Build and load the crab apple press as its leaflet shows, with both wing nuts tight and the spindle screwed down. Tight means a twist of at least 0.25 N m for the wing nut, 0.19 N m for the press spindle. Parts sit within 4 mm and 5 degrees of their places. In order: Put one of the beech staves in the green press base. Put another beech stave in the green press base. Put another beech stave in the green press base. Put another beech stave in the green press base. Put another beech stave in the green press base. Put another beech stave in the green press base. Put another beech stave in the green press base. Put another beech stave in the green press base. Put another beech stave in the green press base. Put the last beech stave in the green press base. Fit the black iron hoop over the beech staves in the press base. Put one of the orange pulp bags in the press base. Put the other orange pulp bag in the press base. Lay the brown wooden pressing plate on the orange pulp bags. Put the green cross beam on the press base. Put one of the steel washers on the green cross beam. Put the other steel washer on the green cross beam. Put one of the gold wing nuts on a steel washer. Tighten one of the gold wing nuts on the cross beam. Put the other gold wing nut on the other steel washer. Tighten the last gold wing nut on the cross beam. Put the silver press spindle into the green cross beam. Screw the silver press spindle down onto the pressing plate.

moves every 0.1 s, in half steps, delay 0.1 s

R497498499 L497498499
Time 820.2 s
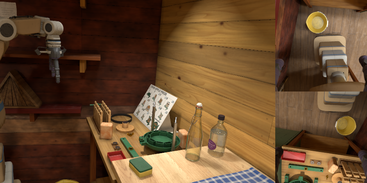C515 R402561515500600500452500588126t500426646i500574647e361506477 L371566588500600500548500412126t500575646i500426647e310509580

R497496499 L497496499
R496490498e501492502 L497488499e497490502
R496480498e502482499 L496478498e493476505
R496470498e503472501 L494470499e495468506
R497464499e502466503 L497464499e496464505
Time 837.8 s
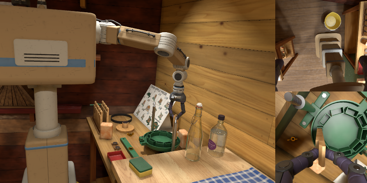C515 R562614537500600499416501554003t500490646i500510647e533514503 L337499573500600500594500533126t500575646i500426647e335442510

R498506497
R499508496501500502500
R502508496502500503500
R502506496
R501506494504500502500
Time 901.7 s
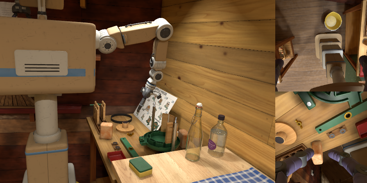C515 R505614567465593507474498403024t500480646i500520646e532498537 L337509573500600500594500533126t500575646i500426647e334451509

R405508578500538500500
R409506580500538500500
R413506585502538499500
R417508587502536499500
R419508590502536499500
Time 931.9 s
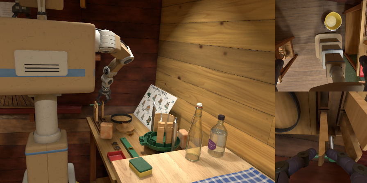C515 R442635649483588545407500464014t500485646i500515647e484536586 L337509573500600500594500533126t500575646i500426647e334451509

Rt500505500i500495500
Rt500505500i500495500
Rt500504498i500493497
Rt500511494i500481490
Rt500518490i500471483
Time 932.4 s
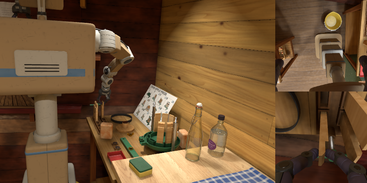C515 R442635649483588545407500464006t500489646i500511647e484536586 L337509573500600500594500533126t500575646i500426647e334451509

Rt500520489i500471482
Ri500471483
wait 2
R501474497
R499450496
R504424488
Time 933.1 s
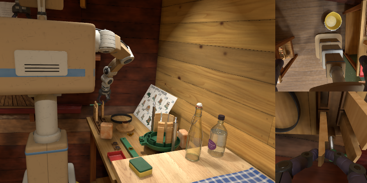C515 R443632649483588545407500464004t500490645i500510646e486533586 L337509573500600500594500533126t500575646i500426647e334451509

R510408476500498500500
R527418447500496500500e562446481
R546442415500494500500
R556468398498492501500
R560484390498492501500
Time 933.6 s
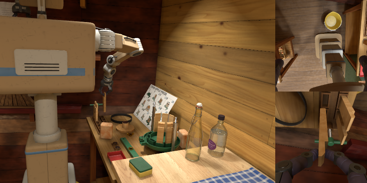C515 R450614636481587545408500461003t500490645i500510646e506521578 L337509573500600500594500533126t500575646i500426647e333450509

R558492391498492501500
R559494388497490499500
R557492390498490501500
R558494391498492501500
R563492391498492501500
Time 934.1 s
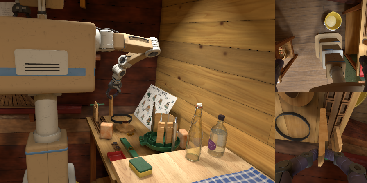C515 R466612607477588543411499454003t500490645i500510646e527519554 L337509573500600500594500533126t500575646i500426647e333450509

R564492392498492501500e551482374
R568492394500492500500e540480365
R568492402501492502500e526474365
R575492404499492503500e508466368
R579492406498490501500e495462377
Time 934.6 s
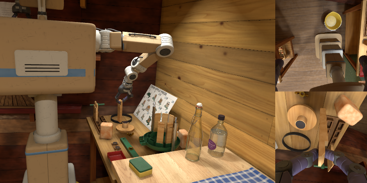C515 R485610580474588541415499448003t500490645i500510646e536512518 L337509573500600500594500533126t500575646i500426647e334451509

R583492409500490500500
R585492412500492500500
R589494414498492501500
R591494417498492501500
R591492417500492500500
